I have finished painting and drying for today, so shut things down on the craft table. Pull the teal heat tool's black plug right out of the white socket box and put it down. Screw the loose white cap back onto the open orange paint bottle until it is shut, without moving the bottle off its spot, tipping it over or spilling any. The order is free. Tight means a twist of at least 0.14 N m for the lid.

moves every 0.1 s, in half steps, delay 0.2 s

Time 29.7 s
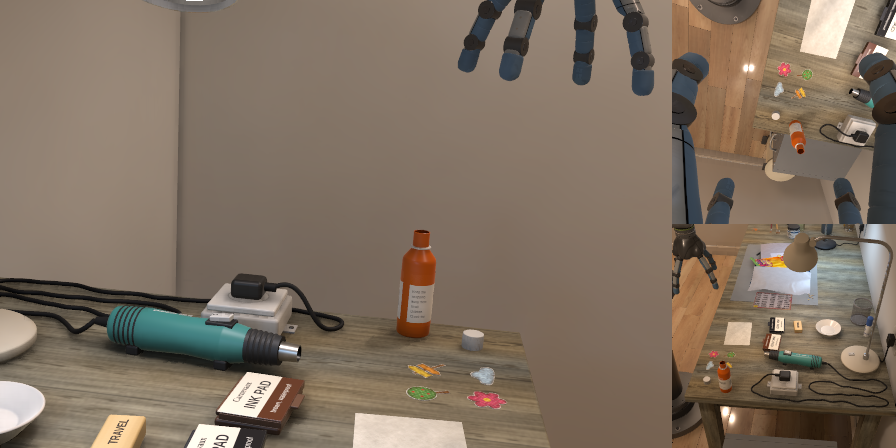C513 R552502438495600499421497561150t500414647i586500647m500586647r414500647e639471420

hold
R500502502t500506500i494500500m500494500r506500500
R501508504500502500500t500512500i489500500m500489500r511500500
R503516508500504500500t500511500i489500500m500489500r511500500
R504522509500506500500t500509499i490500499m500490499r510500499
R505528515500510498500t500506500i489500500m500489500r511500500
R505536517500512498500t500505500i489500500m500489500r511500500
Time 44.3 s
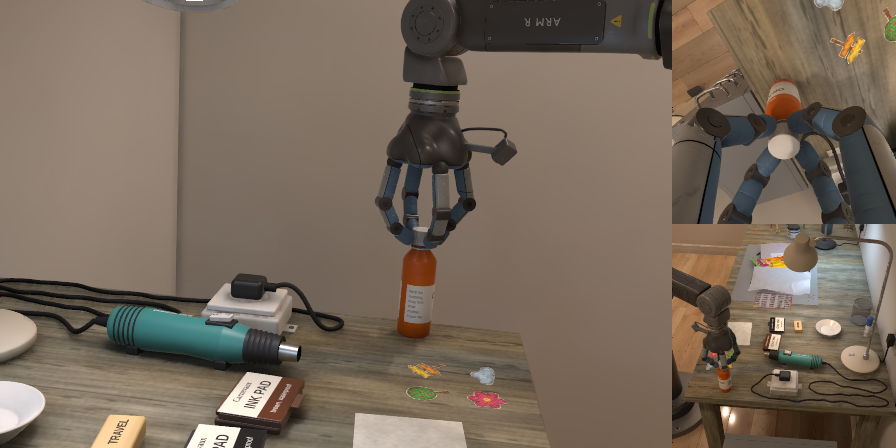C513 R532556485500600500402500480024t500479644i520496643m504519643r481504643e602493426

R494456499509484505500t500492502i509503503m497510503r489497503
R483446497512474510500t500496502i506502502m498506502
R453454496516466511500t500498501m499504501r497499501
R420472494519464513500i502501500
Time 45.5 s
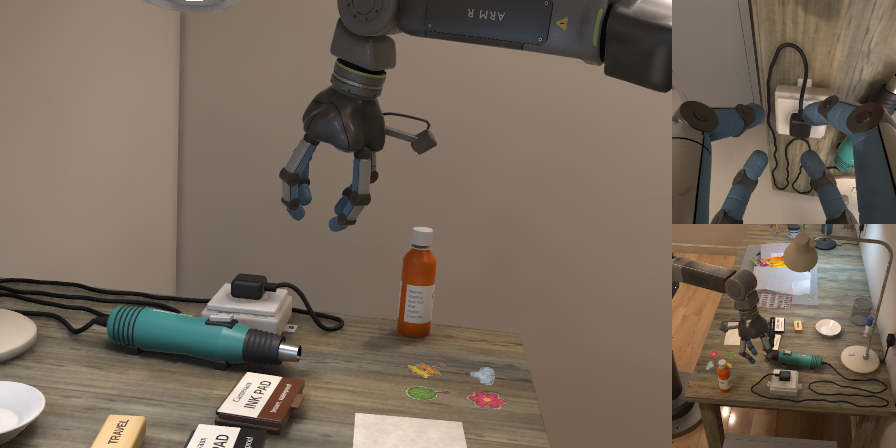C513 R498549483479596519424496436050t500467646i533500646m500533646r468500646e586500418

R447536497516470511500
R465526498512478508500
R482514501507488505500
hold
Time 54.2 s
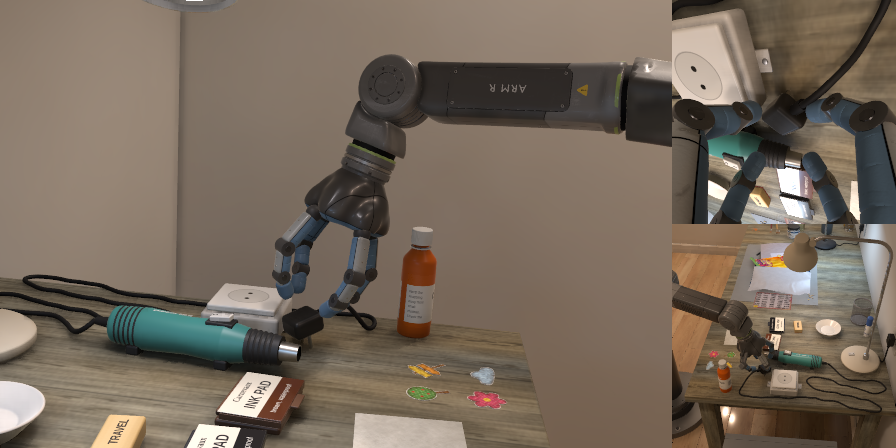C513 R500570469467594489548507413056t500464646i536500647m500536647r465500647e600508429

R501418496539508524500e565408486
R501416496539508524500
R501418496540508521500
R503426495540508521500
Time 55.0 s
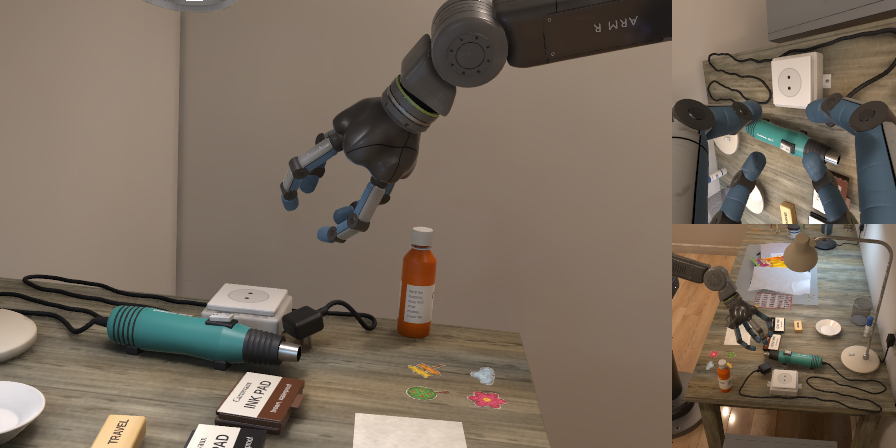C513 R500543469444573539530562427056t500464646i536500647m500536647r465500647e621473421

R500488498514502508500
R500494500
hold
hold
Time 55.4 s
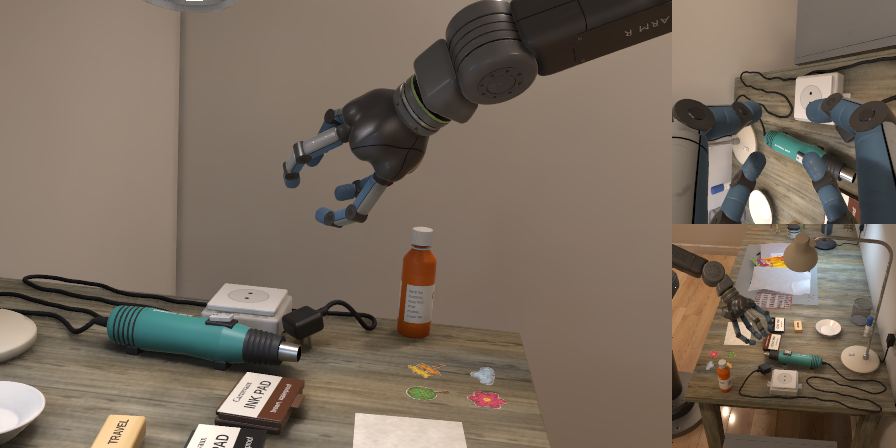C513 R500538469440562550523574436056t500464646i536500647m500536647r465500647e621468416

R500500500
hold
hold
hold
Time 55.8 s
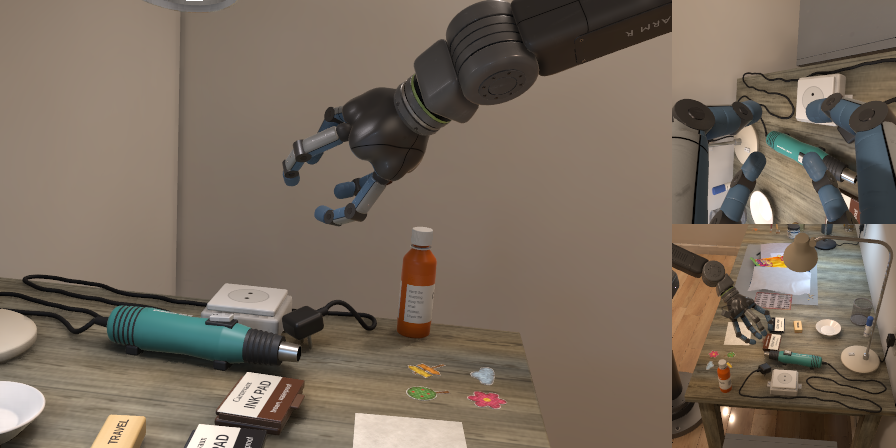C513 R500538469440562550523574436056t500464646i536500647m500536647r465500647e621468416

hold
hold
hold
hold
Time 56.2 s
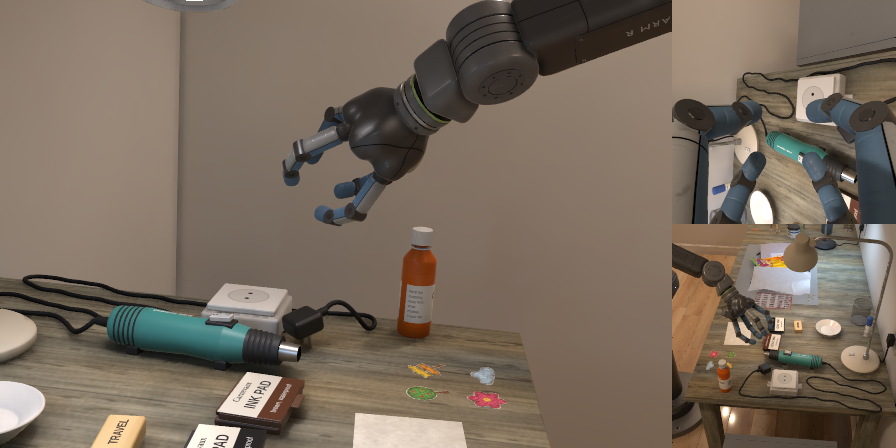C513 R500538469440562550523573436056t500464646i536500647m500536647r465500647e621468416

done
